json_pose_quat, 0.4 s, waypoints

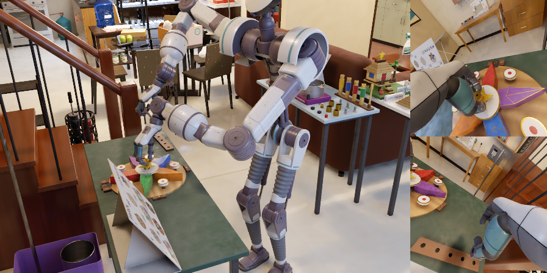R 380 -541 965, 0 1 -100, 95 -32 0, 23, tips 24 28 133, 25 89 135, 8 55 93. L 604 -231 905, -1 0 -100, -96 -28 1, 34, tips 21 -31 153, 30 -85 155, 5 -86 155. Camera 1435 1262 1819, -56 -70 -43, -77 64 -3
{"right": {"position": [0.380, -0.541, 0.965], "rotation": [0.002, -0.811, -0.585, -0.002], "gripper": 0.023, "thumb": [0.024, 0.028, 0.133], "index": [0.025, 0.089, 0.135], "middle": [0.008, 0.055, 0.093]}, "left": {"position": [0.604, -0.231, 0.905], "rotation": [0.004, 0.799, -0.601, -0.001], "gripper": 0.034, "thumb": [0.021, -0.031, 0.153], "index": [0.030, -0.085, 0.155], "middle": [0.005, -0.086, 0.155]}}

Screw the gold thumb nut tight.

{"right": {"index": [0.024, 0.089, 0.135], "middle": [0.008, 0.055, 0.092]}, "left": {"position": [0.604, -0.230, 0.904], "rotation": [0.001, 0.799, -0.601, -0.002], "gripper": 0.026, "thumb": [0.021, -0.036, 0.153], "index": [0.030, -0.079, 0.155], "middle": [0.005, -0.080, 0.155]}}
